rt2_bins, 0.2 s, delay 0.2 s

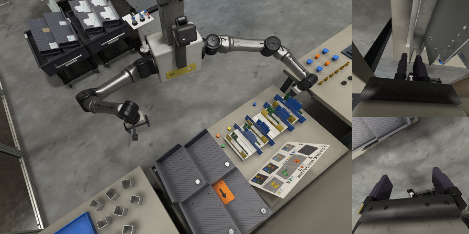R 420 -360 451, 0 0 -100, 0 -100 0, 94. L 430 708 140, -16 -7 -98, 24 -97 3, 17. Base. Camera 905 -246 1385, -44 8 -89, 34 94 -8

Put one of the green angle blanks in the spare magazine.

0 128 128 128 128 128 128 0 128 128 124 128 128 128 254 128 128 128
